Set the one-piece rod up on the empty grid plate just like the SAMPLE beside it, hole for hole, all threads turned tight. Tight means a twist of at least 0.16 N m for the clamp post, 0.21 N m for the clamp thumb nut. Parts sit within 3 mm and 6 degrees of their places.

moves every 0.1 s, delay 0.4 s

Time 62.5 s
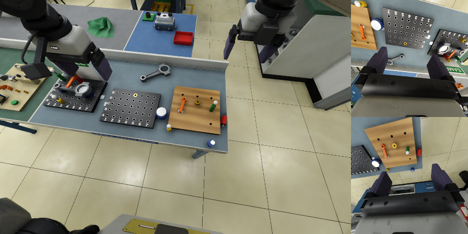C566 R550566327500600500599500486094e603534267 L439569313500600500401500514094e371538269 E509565

hold
R500499500 L500499500
R500496500e500496500 L500495500e500496500
R500491500e500490500 L500491500e500490500
R500486500e500486500 L500487500e500486500
R500483500e500483500 L500483500e500483500
R500479500e500480500 L500478500e500480500
R500475500e499478500 L500475500e501478500
R500476500e499478500 L500476500e501479500
R500479500e500480500 L500479500e500480500
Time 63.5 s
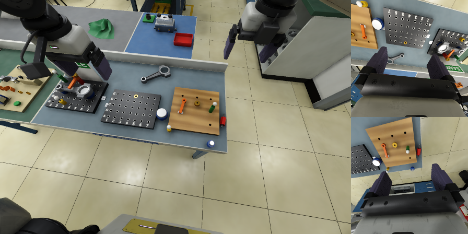C565 R550559326500600500599500485094e603527265 L439562314500600500401500515094e370531271 E509565

R500479500e500479500 L500479500e500479500
R500479500e500479500 L500480500e500479500
R500479500e500479500 L500479500e500479500
R500480500e500480500 L500480500e500479500
R500480500e500480500 L500480500e500480500
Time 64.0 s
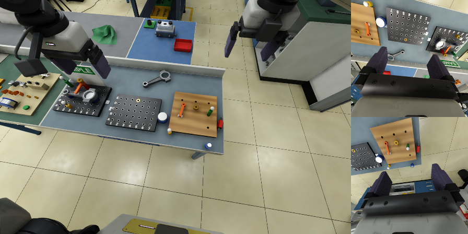C566 R551558325500600500599500485094e603527264 L439562312500600500401500515094e371531270 E509565

R500481500e500480500 L500480500e500480500
R500481500e500480500 L500481500e500480500
R500480500e500480500 L500480500e500480500
R500479500e500480500 L500480500e500480500
R500480500e500480500 L500480501e500480500
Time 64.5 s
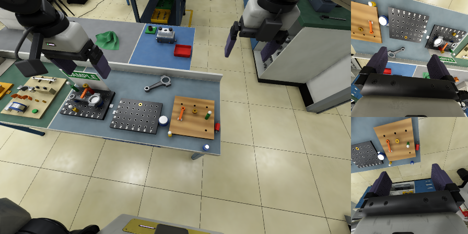C565 R551560328500600500599500484094e602529267 L439563316500600500401500515094e371533273 E509565

R500482500e500481500 L500481500e500481500
R500482500e500481500 L500482500e500481500
R500480500e500481500 L500481500e500481500
R500481500e500481500 L500481500e500481500
R500481500e500481500 L500480500e500481500
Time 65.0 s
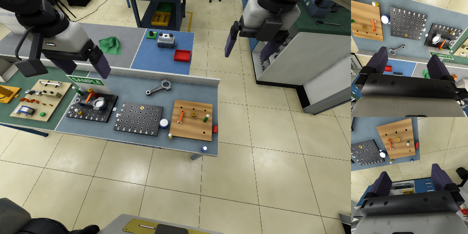C565 R552557327500600500599500485094e604526266 L440560314500600500401500515094e372530271 E509565

R500482500e500481500 L500482500e500481500
R500480500e500481500 L500481500e500481500
R500481500e500481500 L500481500e500481500
R500481500e500481500 L500480500e500481500
R500482500e500481500 L500482500e500481500
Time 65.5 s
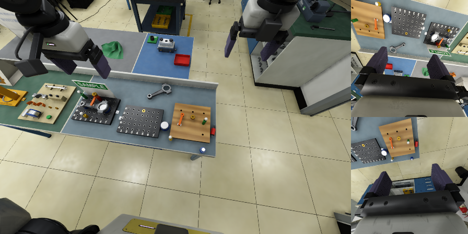C566 R549558325500600500599500485094e601527264 L437561312500600500401500515094e369531269 E509565

R500481500e500481500 L500481500e500481500
R500481500e500481500 L500481500e500481500
R500483500e501482500 L500483500e499482500
R500488500e502483501 L500488500e499483500
R500492500e501489501 L500492500e499489500
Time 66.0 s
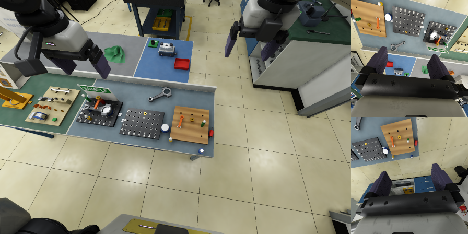C565 R552561330500600500599500485094e604530269 L440565318500600500401500515094e372534275 E509565

hold
hold
hold
B502500493
B506500481
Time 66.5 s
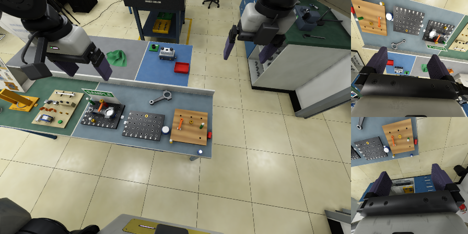C566 R549561330500600500599500485094e601528268 L437564317500600500401500515094e369532274 E509565

B510500466
B514500453
B517501441
B519502434
B521503429
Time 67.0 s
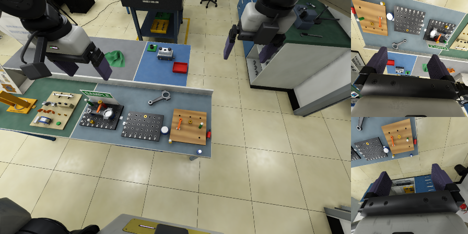C566 R550561329500600500599500484094e602529268 L438564318500600500401500516094e370533276 E509565

B521504427
B520505429
B518506434
B516506442
B513505453
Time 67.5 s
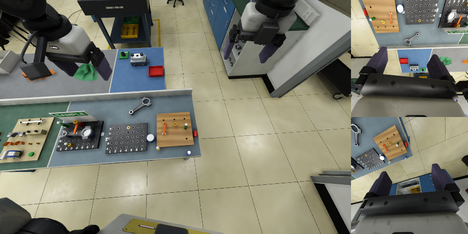C566 R555562327500600500598500483094e606530265 L443565316500600500401500517094e374534275 E509565

B509504466
B505503480
hold
hold
hold
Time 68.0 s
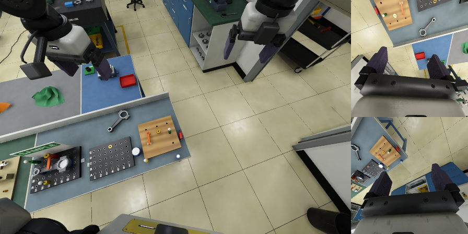C566 R550559322500600500599500484094e602527260 L438562310500600500401500516094e369531268 E509565

hold
hold
E505500
E525502
E556504
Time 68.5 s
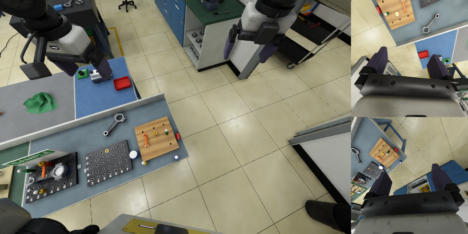C565 R553560326500600500599500485094e606528265 L442564313500600500401500515094e373532270 E509565

E590506
E616508
E628509
E623509
E603507
E571505
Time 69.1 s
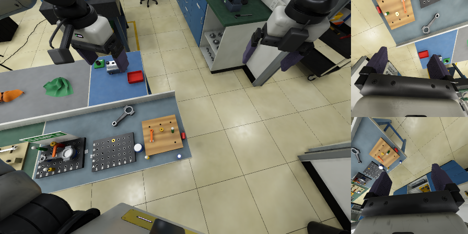C567 R564560318500600500596500472094e608528250 L451563319500600500404500528094e378532286 E520566

hold
hold
hold
hold
hold
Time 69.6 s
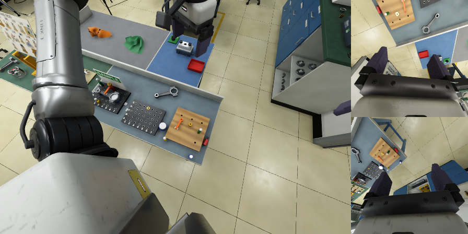C568 R601560268500600500561500421094e597528187 L511563335500600500439500579094e432532351 E554569

hold
L500502499500500500497
L503511495500503500500
L507522491500506500500
L512537484500509500500
L514548479500512500500
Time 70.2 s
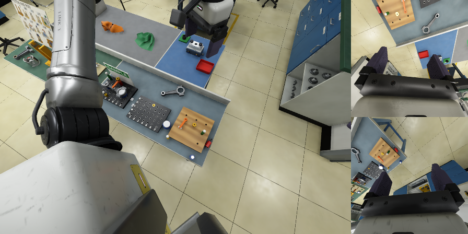C569 R606560261500600500554500416094e595528182 L522563337500600500446500584094e445532359 E557569

L516554477500514500500e524513503
L516555477500514500500e528513501
L517555476500514500500e531516501
L516555476500514499500e532519500
L516555476500514499500e534521498
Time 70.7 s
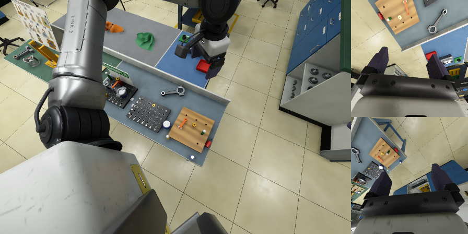C569 R606560261500600500554500416094e595528182 L527582329500600500460500591091e451537361 E557569

L516556476500514500500e538524495
L517555476500514500500e537525494
L517555477499514500500e537527491
L517555477499514499500e537529488
L516555476500514499500
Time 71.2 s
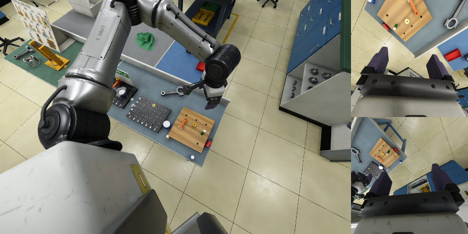C569 R606560261500600500554500416094e595528182 L536612316500600500485500599091e468546361 E557569

L516555476500514499500
L517555477500514500500
L517555477500514500500e533535477
L517555477500514499500e531532475
L516555477500514499500
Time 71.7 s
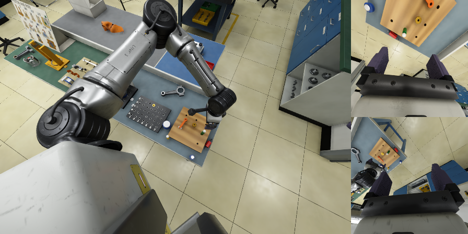C569 R606560261500600500554500416094e595528182 L545643303500600500512500599091e489561355 E557569

L516554477500514500500
L517553477501513500500
L515550479501512499500
L510540486500509499500e512526475
L505527494
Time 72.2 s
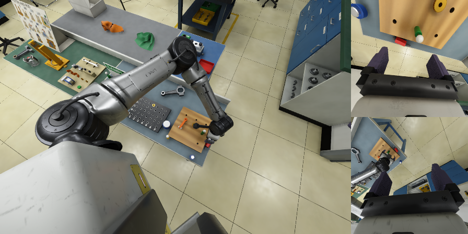C569 R606560261500600500554500416094e595528182 L554672290500600500538501592091e506580343 E557569

L503513500500501500500
hold
hold
hold
hold
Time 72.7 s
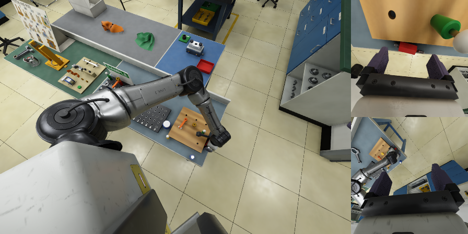C569 R606560262500600500554500416094e595528182 L560694282500600500552500585091e514597328 E557569

L503504498500506500500
L505508496500512500500
L504514496500509500500
L501518498
L499517500500501500500
L500512500
